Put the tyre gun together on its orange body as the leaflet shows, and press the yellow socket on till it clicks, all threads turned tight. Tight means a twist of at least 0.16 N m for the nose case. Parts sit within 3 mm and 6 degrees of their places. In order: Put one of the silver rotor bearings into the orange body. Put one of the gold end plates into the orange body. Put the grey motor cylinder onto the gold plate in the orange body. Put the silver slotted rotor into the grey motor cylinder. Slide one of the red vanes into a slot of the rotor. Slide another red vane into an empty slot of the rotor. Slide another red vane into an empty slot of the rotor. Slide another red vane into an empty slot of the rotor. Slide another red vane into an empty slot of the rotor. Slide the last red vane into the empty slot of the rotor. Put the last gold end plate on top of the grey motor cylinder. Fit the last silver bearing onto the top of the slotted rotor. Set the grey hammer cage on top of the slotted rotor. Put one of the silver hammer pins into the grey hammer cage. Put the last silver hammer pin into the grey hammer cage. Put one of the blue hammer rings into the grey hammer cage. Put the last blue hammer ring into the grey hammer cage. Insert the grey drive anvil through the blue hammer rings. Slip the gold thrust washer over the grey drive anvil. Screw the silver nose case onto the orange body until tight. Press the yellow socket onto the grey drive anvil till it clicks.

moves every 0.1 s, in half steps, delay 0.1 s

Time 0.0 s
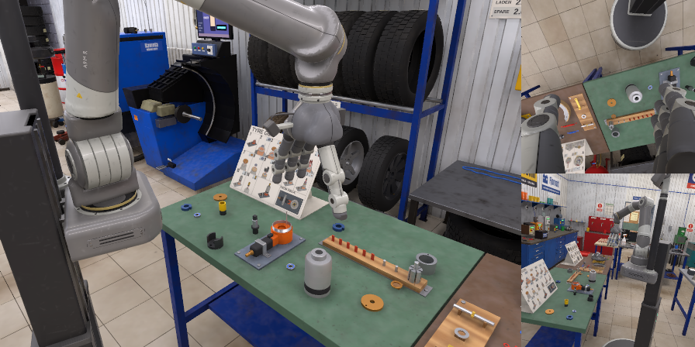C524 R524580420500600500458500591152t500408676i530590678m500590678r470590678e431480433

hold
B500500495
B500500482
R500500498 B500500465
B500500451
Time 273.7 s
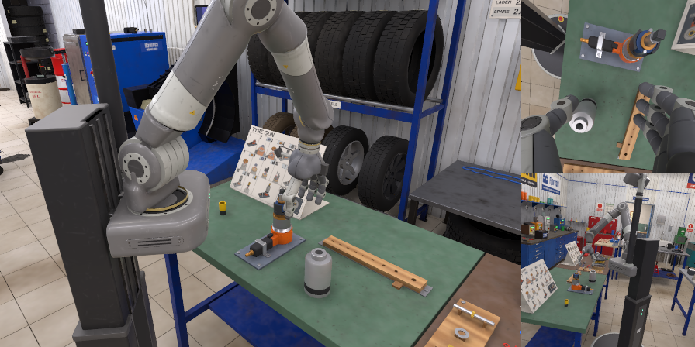C524 R529632497490599509554497584096t500438676i530558678m500558678r470558678e495494433

R514510461496430494500t500501500
R512512460498430494500
R512512458498432494500
R514512461498432494500
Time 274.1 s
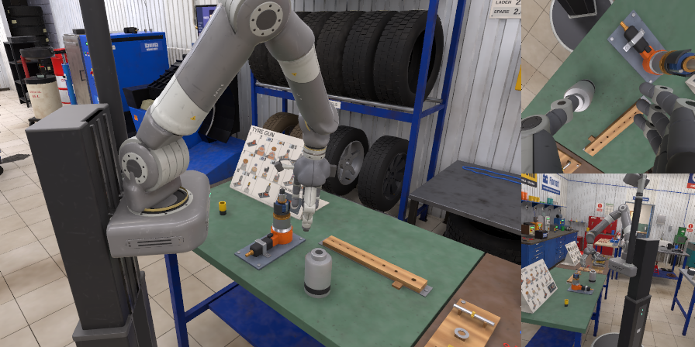C524 R532634488492600502502498600096t500439676i530558678m500558678r470558678e498497427

R514512463498434496500
R514514461498436496500
R512516460500438494500
R510518462502440494500e501512468
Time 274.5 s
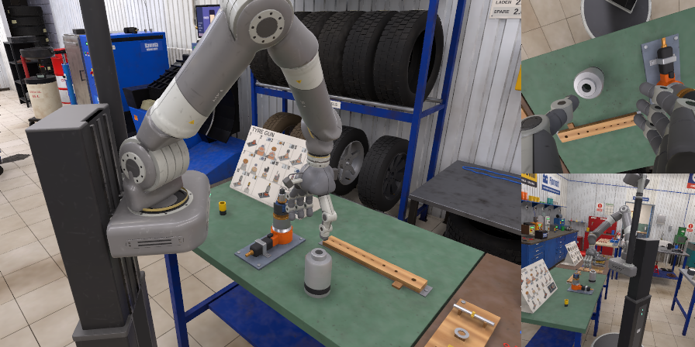C524 R535637479495600499453499588096t500439676i530558678m500558678r470558678e499499422

R512522464502442496500e506516466
R512524464500446496500e505518472
R509526472500454496500
R505526480502464498500
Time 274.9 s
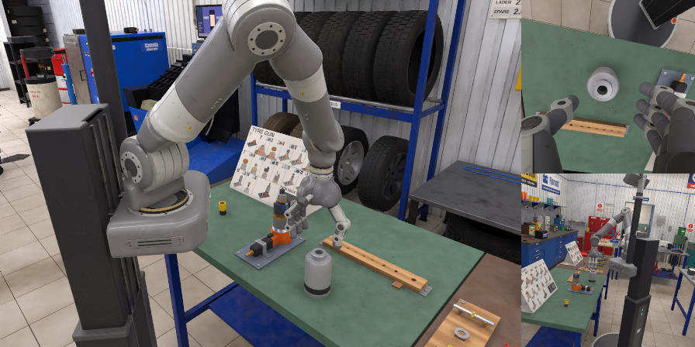C524 R538642471499600499419500559096t500439676i530558678m500558678r470558678e500503414

R502520490502474498500
R502514496500484498500
hold
hold
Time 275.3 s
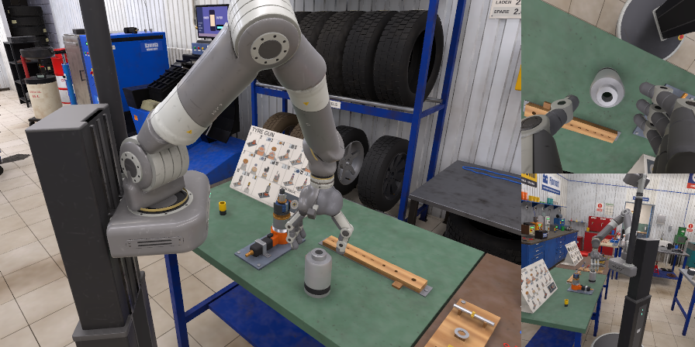C524 R538646469500600500410500544096t500439676i530558678m500558678r470558678e501506412

R500500500500500500500
hold
hold
R500506498
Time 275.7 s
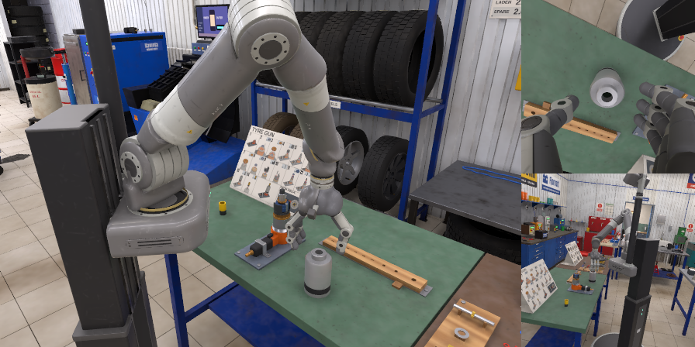C524 R538646469500600500410500544096t500439676i530558678m500558678r470558678e502506412

R498518498
R498532498
R500542500
R500540500
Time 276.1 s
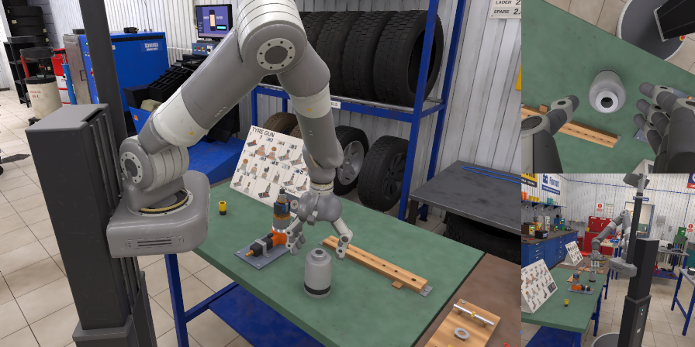C524 R538652469500600500410500544096t500439676i530558678m500558678r470558678e504508412

R500532500
R500524500
R500518500
R500514500
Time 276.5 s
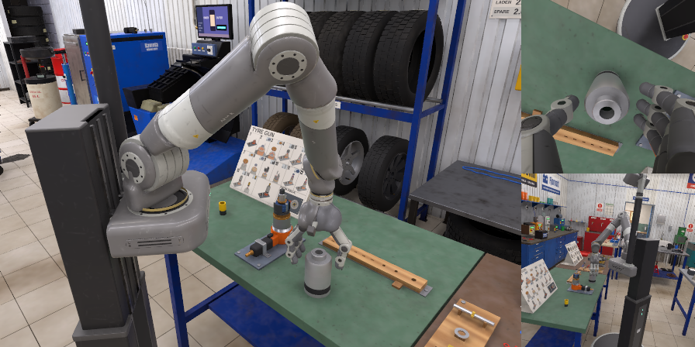C524 R538659469500600500410500544096t500439676i530558678m500558678r470558678e509512414

R500512500
hold
R500502500
Rt500502500i500497500m500497500r500498500
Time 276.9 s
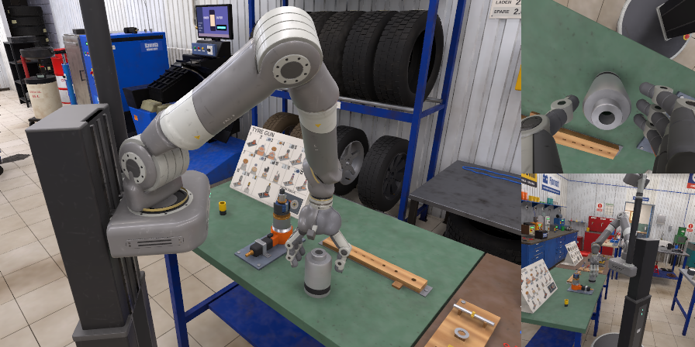C524 R538661469500600500410500544096t500439676i530558678m500558678r470558678e511514414

Rt500505500i500495500m500495500r500495500
Ri500495500m500495500
Ri500495500m500495500r500495500
Rt500502500i500495500m500495500r500495500
Rt500502500i500495500m500495500r500495500
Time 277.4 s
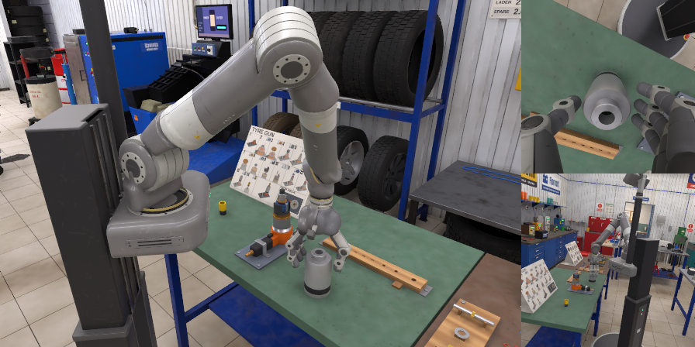C524 R538661469500600500410500544087t500443676i530553678m500553678r470553678e511514414

Rt500504500i500495500m500495500r500495500
Rt500505500i500495500m500495500r500495500
Rt500505500i500495500m500495500r500495500
Rt500505500i500495500m500495500r500495500
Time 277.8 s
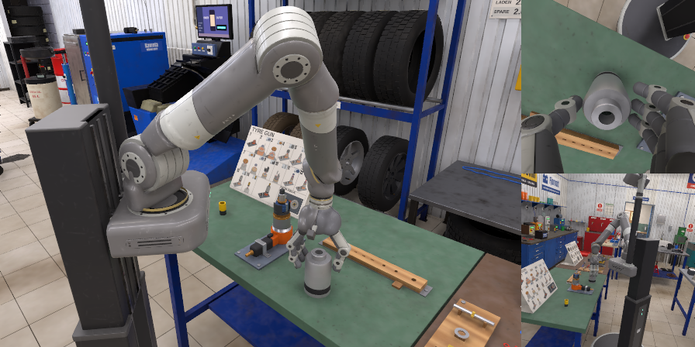C524 R538661469500600500410500544077t500446676i530547678m500547678r470548678e511514414

Rt500505500i500495500m500495500r500495500
Rt500500499i500495500m500499500r500495500
Rt500499500i500495500r500495500
Ri500495500r500495500
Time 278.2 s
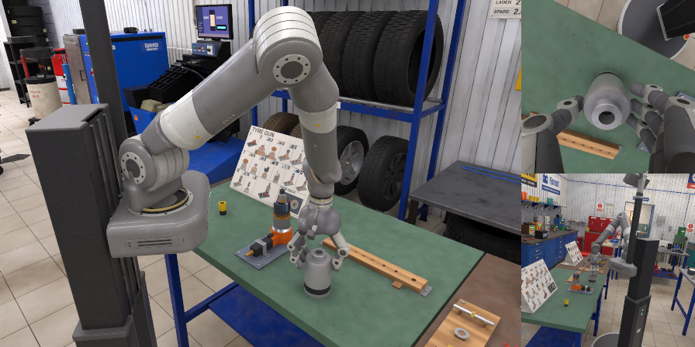C524 R538661469500600500410500544072t500450676i530542678m500545678r470542678e511514414

Ri500495500r500495500
Ri500495500r500495500
Ri500495500r500495500
Ri500495500r500495500
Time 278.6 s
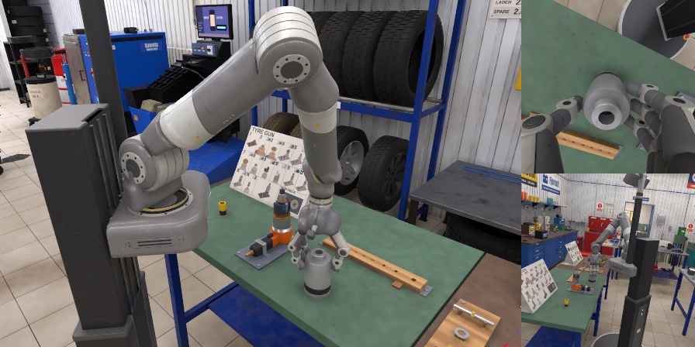C524 R538661469500600500410500544073t500448676i530536678m500545678r470536678e511514414

Ri500495500r500495500
Rt500503500i500499500r500499500
Rt500513498i500495498m500494499r500495498
Rt500522496i500491497m500489498r500490497
Rt500526495i500488497m500487498r500487496
Rt500524496r500488497
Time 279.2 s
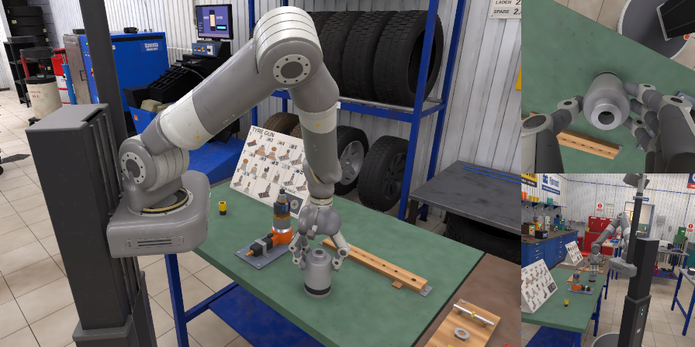C524 R538661469500600500410500544069t500451675i530532678m500543678r470532678e511514414

Rt500525495i500486497m500485498r500486497
R498494500
R498488500
R500480500
R500474500
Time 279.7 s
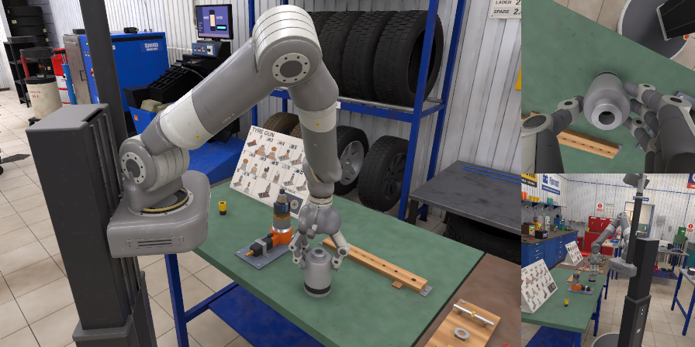C524 R538660469500600500410500544068t500451675i530532678m500543678r470531678e510513414

R500470500
R498474500e484490489
R498486500e492496490
R500496498e498500498
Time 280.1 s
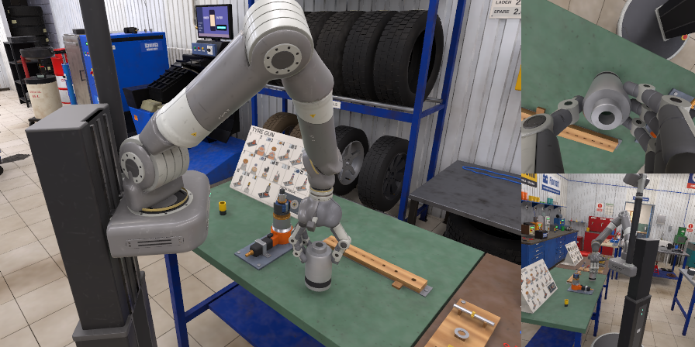C524 R538654469500600500410500544068t500451675i530532678m500543678r470531678e507510413

R502498500
hold
hold
R498486500500498500500
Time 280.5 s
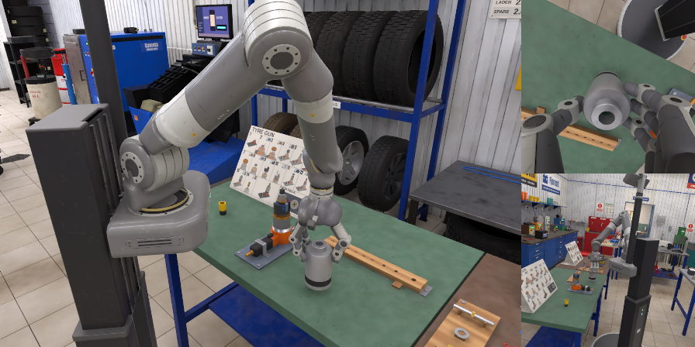C524 R538654469500600500410500544068t500451675i530532678m500543678r470531678e506510413

R498470504500496500500
R495448512500492500500
R493432522500488500500
R488424536500484500500
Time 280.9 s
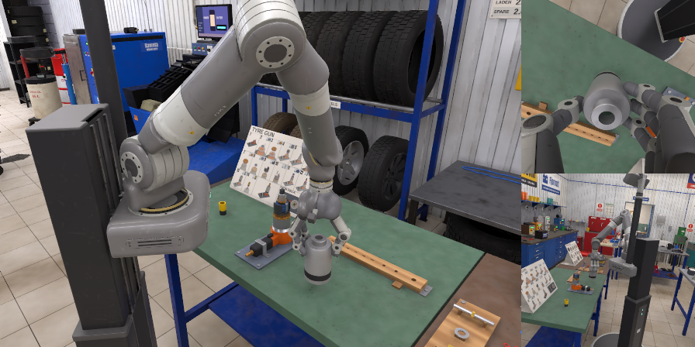C524 R537647470500600500409500541068t500451675i530532678m500543678r470531678e502506412

R482422549500482500500
R479426559500480502500e473474513
R477430565500478502500e483482513
R477436569502478500500
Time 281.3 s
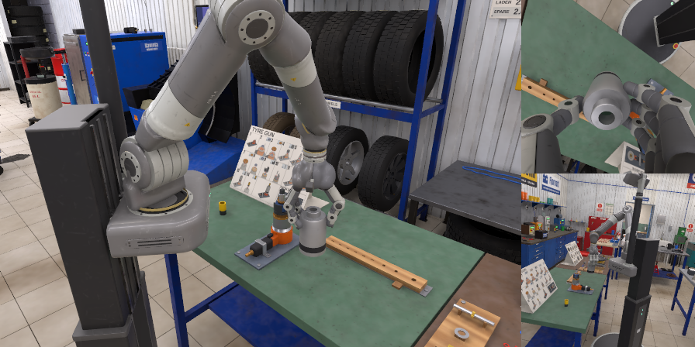C524 R534630481500600500404500528068t500451675i530532678m500543678r470531678e494498415

R475440573502478500500
R472444577500478502500
R472448579500478502500
R472452581500478502500
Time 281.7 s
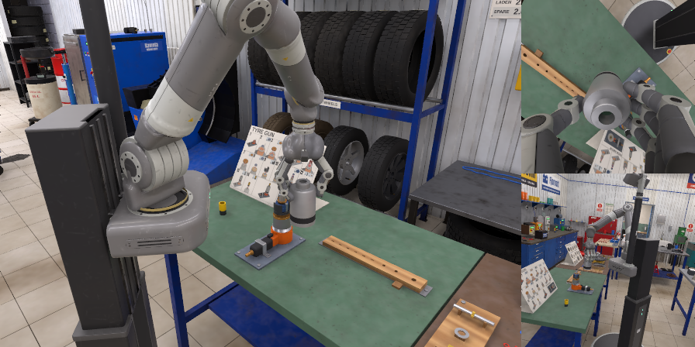C524 R528617497500600500401500511068t500451675i530532678m500543678r470531678e492495421

R472456583502478500500
R470462587502480500500
R470468585500482500500
R472480579500484500500
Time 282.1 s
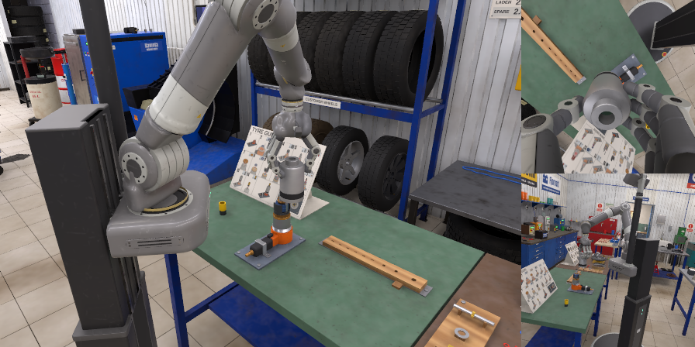C524 R522607515500600500400500494068t500451675i530532678m500543678r470531678e495494431

R477494567502488502500
R484506545502492502500
R493514522502494500500
R496510506
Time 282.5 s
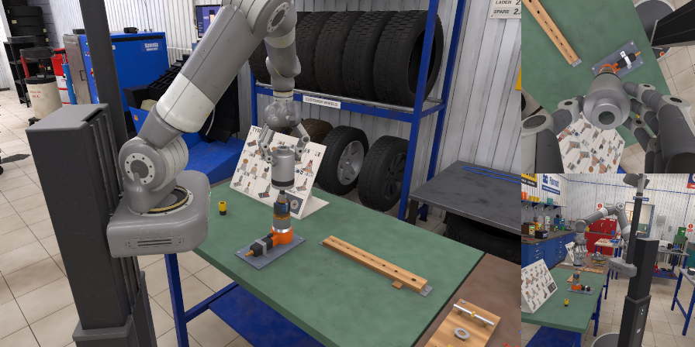C524 R517606530499600500401499484068t500451675i530532678m500543678r470531678e500496442

R498502500
hold
hold
R500508498498500500500e510508506
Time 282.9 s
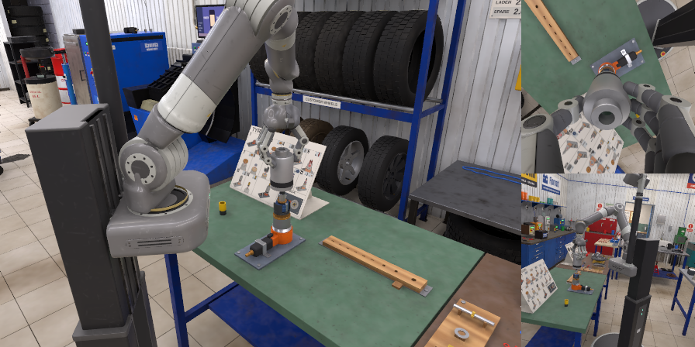C524 R516607531499600500401499483068t500451675i530532678m500543678r470531678e501497443

R500520498494500500500
R500532500
R500542502
R498554500
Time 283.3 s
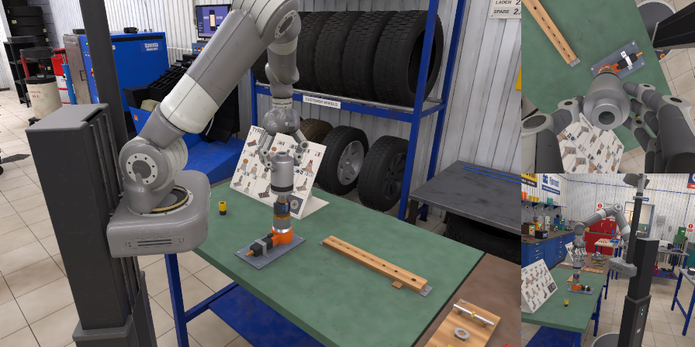C524 R516612531499600498401499483068t500451675i530532678m500543678r470531678e504499445

R500564498
R500564500
R500560500
R500546500
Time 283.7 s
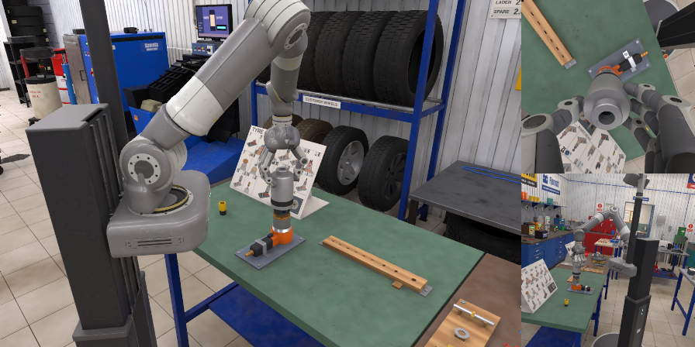C524 R516626531499600498401498483068t500451675i530532678m500543678r470531678e510504449

R500534498
R500524498
R498516500e510512502
R498506500
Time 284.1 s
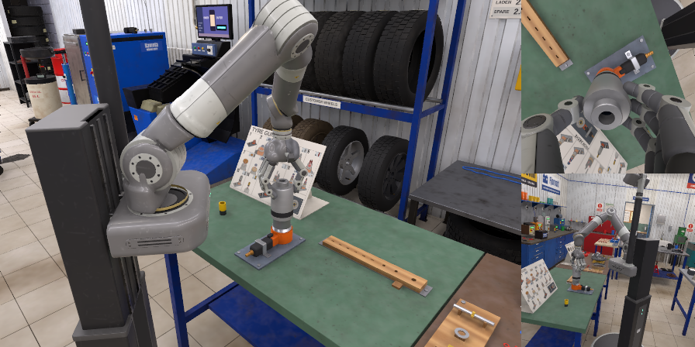C524 R516635531499600498401499483068t500451675i530532678m500543678r470531678e513508452

hold
hold
R500498500
hold
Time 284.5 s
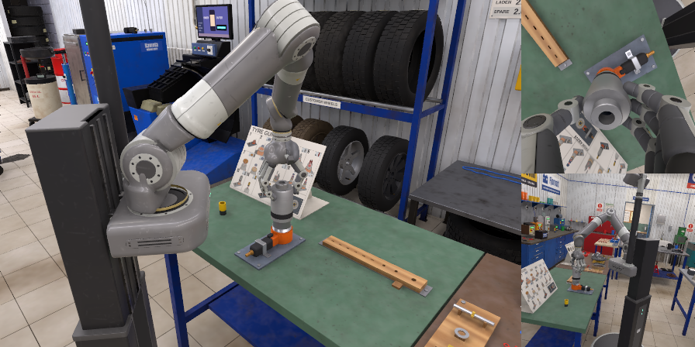C524 R516636531499600498401499483068t500451675i530532678m500543678r470531678e514509452

R500502500502500500500
R500506500504500500500
R500510498
R500510498
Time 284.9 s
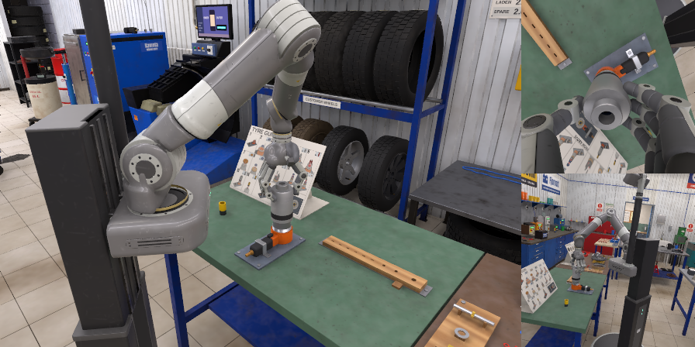C524 R516638531499600500401499483068t500451675i530532678m500543678r470531678e515510452

R498508500
R498508500
R500510500
R500510500
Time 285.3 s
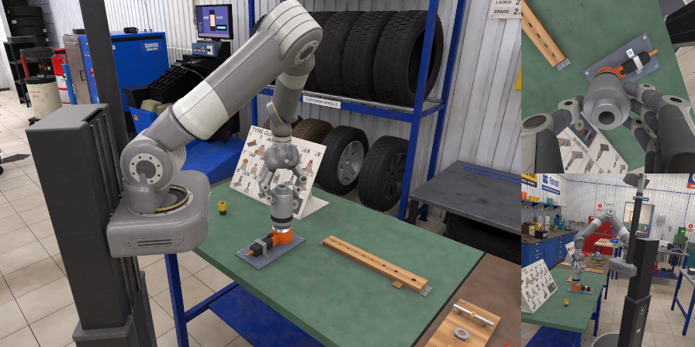C524 R516640531499600499401499483068t500451675i530532678m500543678r470531678e516511453

R500508500
R500508498
R500508498
R500508500
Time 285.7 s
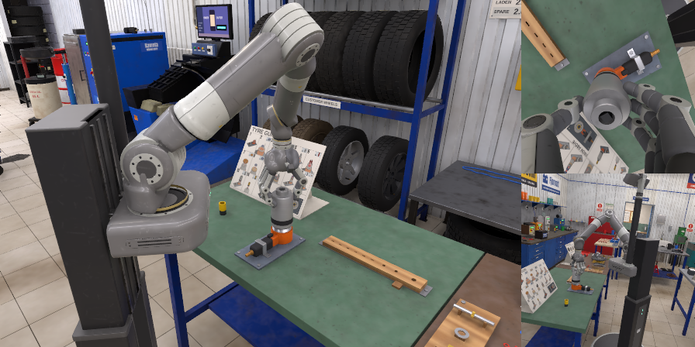C524 R516643531499600500401499483068t500451675i530532678m500543678r470531678e517512454

R500508500
R500510500
R498510500
R500508500
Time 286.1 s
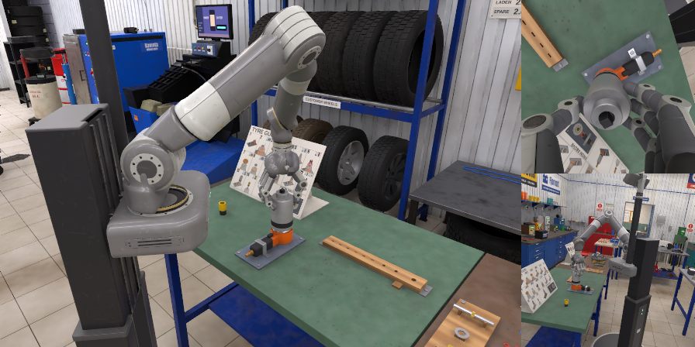C524 R516645531499600500401499483068t500451675i530532678m500543678r470531678e518514455

R500504498
R500498500
hold
hold
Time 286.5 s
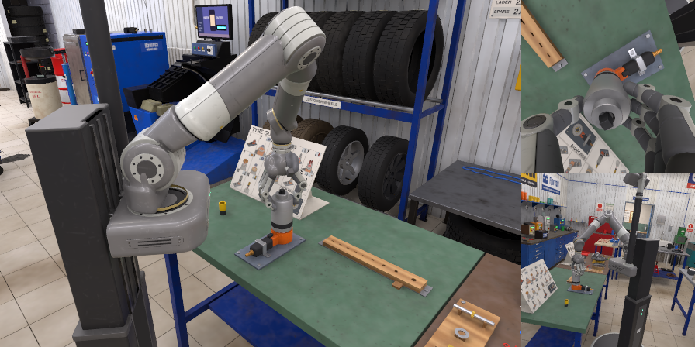C524 R516646531499600500401499483068t500451675i530532678m500543678r470531678e518514455

hold
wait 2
R500500500500546500500e467464531
R500500500500590500500e437438559
R500498502500602498500
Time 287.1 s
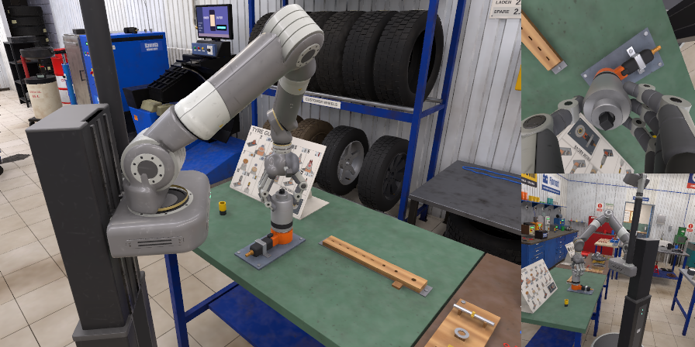C524 R516646531499600500400499497068t500452675i530532678m500543678r470531678e515511458

R502498500500602500500
R502498500500604500500
R502498500500606498500
R502498500500604500500
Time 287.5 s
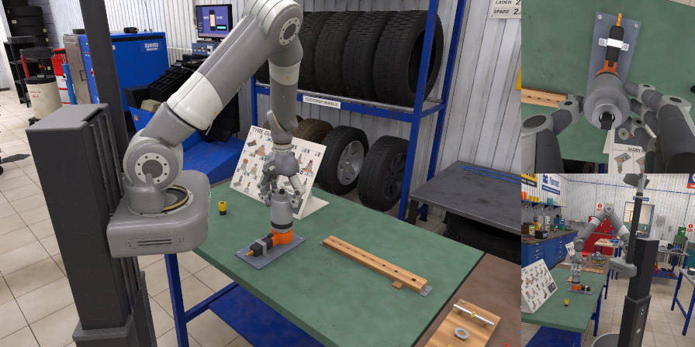C524 R516646532499600500429499570068t500451675i530532678m500543678r470531678e506503466

R502498500500604500500
R502498500500604500500
R502498500500604500500
R502498498500604500500
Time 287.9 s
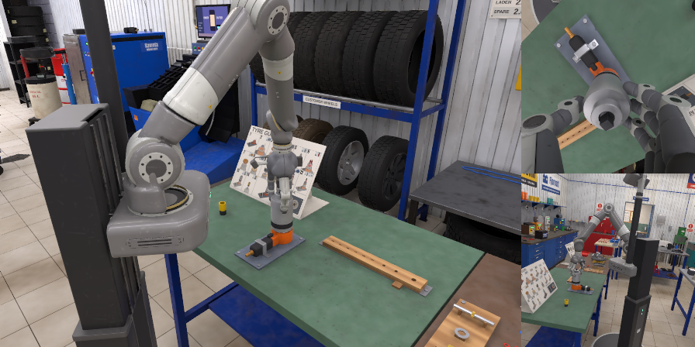C524 R517646532500600501503499600068t500451675i530531678m500543678r470531678e500500471

R502498498498604500500
R500498498498604500500
R500498498500604500500
R500498498500604500500
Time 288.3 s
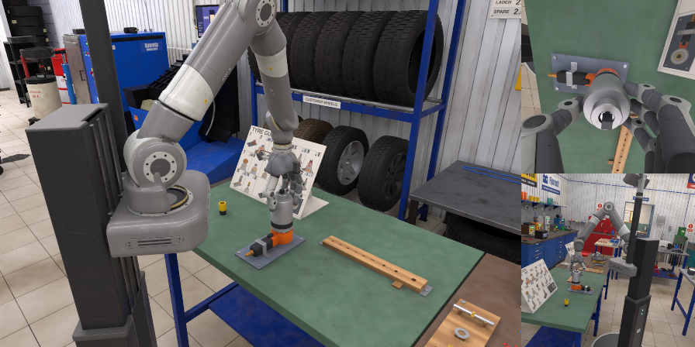C524 R517646531500600500575500566068t500451675i530531678m500543678r470531678e494497477

R500498498498604500500
R500498498498604500500
R500498498500606500500
R498498498500604500500
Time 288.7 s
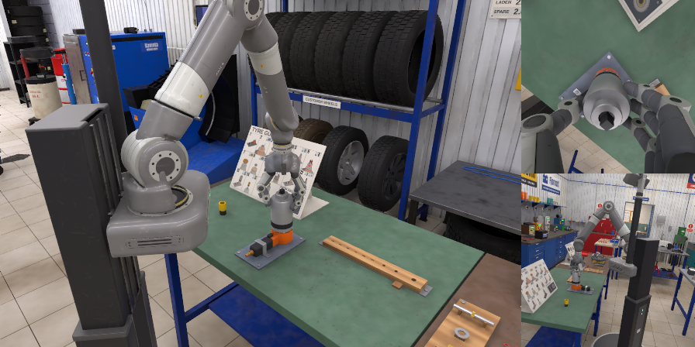C524 R517646531501600500600499491068t500451675i530531678m500543678r470531678e488496483

R498498500500604500500
R498498500500604500500
R498498500500604500500
R500498500500604500500e479502519
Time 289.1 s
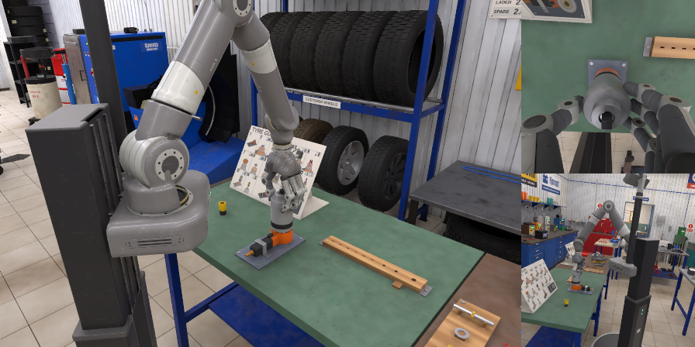C524 R517646531500600499561499421068t500451675i530531678m500543678r470531678e481495489

R498498500500604500500
R498498500500604500500
R500498500500604500500
R500498502500604500500
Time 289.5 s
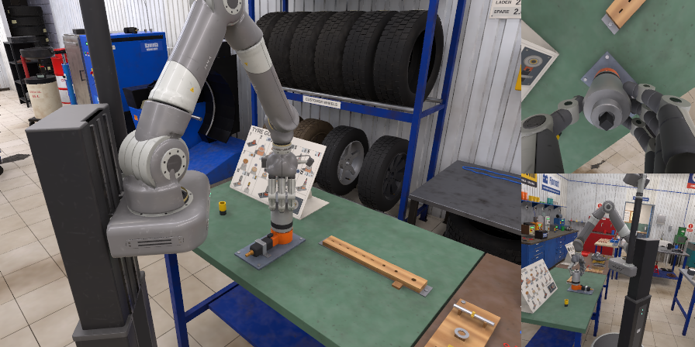C524 R516646531500600499483499401068t500451675i530531678m500543678r470531678e476495494

R500498502500600500500
R500498500500564498500
hold
R500498500500502500500
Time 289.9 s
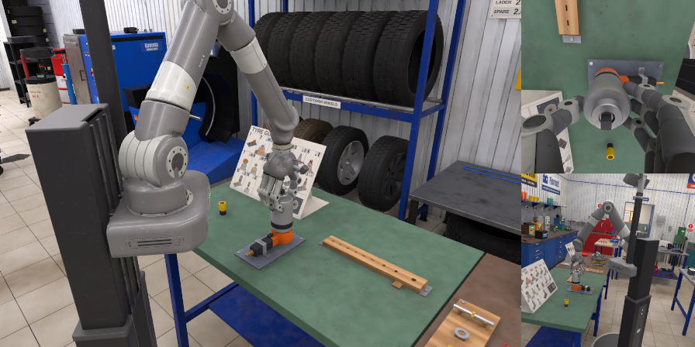C524 R516646531499600499424499435068t500451675i530531678m500543678r470531678e470496499

hold
R500500500t500520497i500489497m500488498r500490497
Rt500508499i500496499m500495499r500496499
Rt500499500i500501500m500501500r500501500
Rt500498500i500502500m500502500r500502500
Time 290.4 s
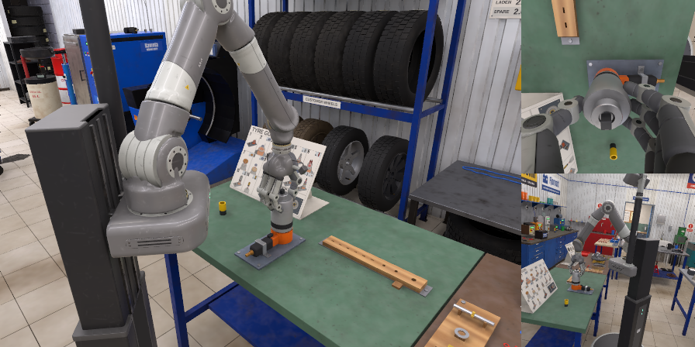C524 R516646531499600499424499436070t500450675i530533678m500544678r470532678e470496499

Rt500497500i500503500m500503500r500503500
Rt500496500i500504500m500504500r500504500
Rt500491500i500517500m500508500r500517500
Rt500494500i500517500m500505500r500518500
Rt500498501i500512500r500513500
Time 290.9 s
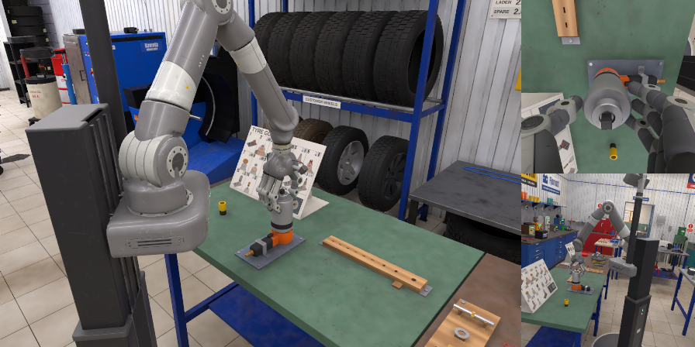C524 R516646531499600499424499435083t500444675i530544678m500551678r470543679e470496499

Rt500503501
R500500500500496500500t500504500
R502500498500460500500t500503500
R502500498500418500500
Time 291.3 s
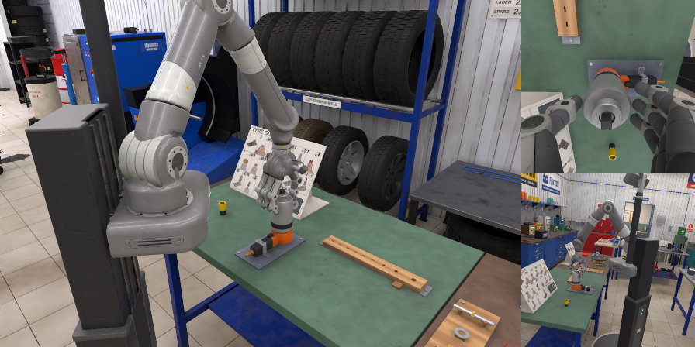C524 R516646531499600499428499431083t500445676i530551678m500552678r470551678e470496499

R502500498500398500500e531494469
R502500498500394500500
R502498498500396500500
R500498500500396500500
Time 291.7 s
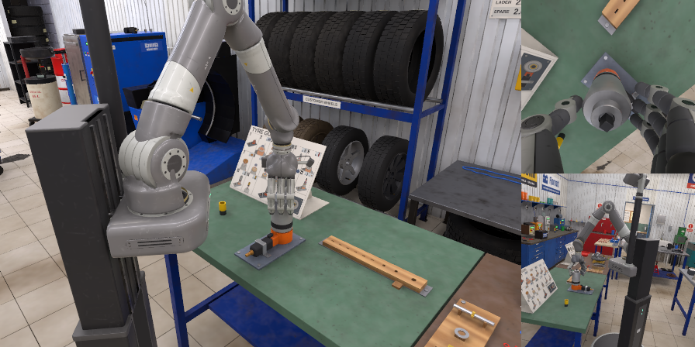C524 R517646531500600499498499400082t500446676i530551678m500552678r470552678e476495493

R500500502500396502500
R502500500500396502500
R502500500500396500500
R500500500500396500500
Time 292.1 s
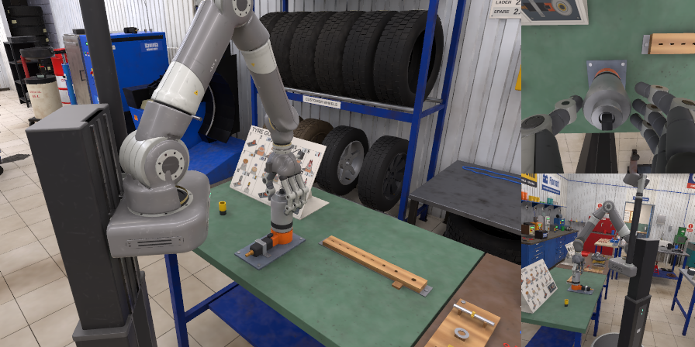C524 R517646531501600499572499430082t500446676i530551678m500552678r470552678e482495488

R500500502500396502500
R502500502500396502500
R502500500500396500500e533506469
R500500500500396500500
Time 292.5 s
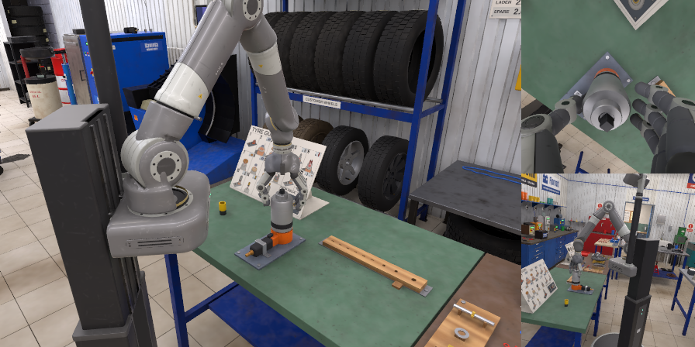C524 R517646531501600500600499505082t500446676i530551678m500552678r470552678e487496483

R500500500500396502500
R500500502500396502500
R498500502500396500500
R498500500500396500500
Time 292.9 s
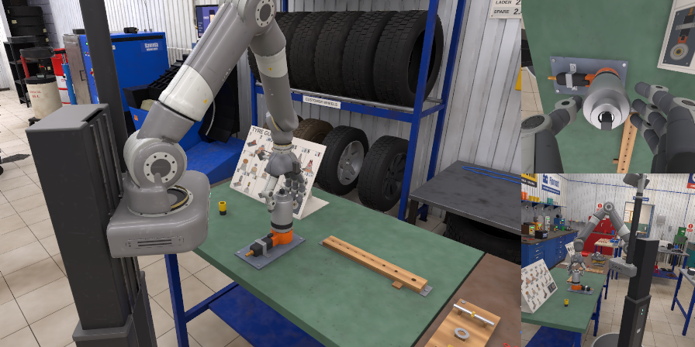C524 R517646532501600500564499577082t500446676i530551678m500552678r470552678e494498477

R498500500500396500500
R498500500500396502500
R498500500500396502500
R500500500500396500500
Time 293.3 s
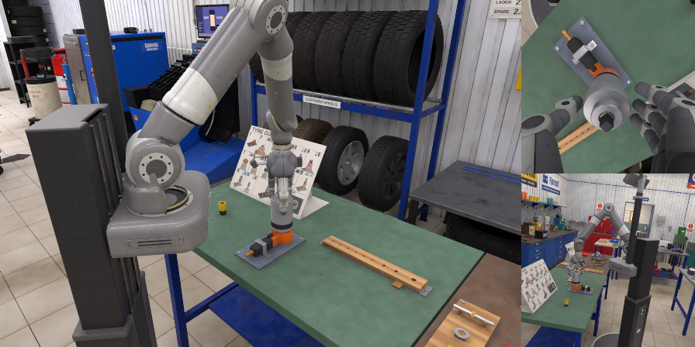C524 R517646532500600501487499599082t500446676i530551678m500552678r470552678e500500471

R498500498500396500500
R498500498500396500500
R498500498500398500500
R500500500500400500500
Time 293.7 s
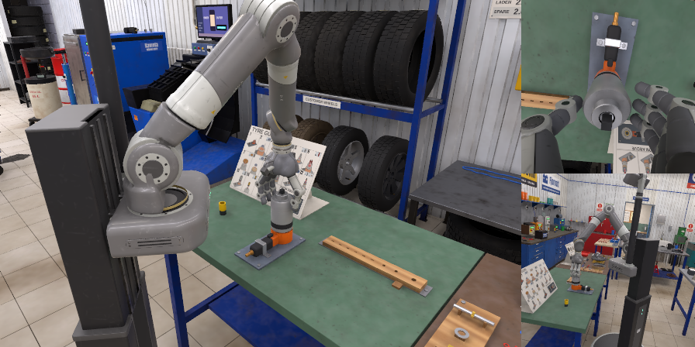C524 R516646531499600500419499559082t500446676i530551678m500552678r470552678e506503466

R500500498500400500500e527520479
R500500498500402500500t500502500i500498500m500498500r500499500
R500502498500432500500t500505500i500495500m500495500r500495500
R500500500500472500500
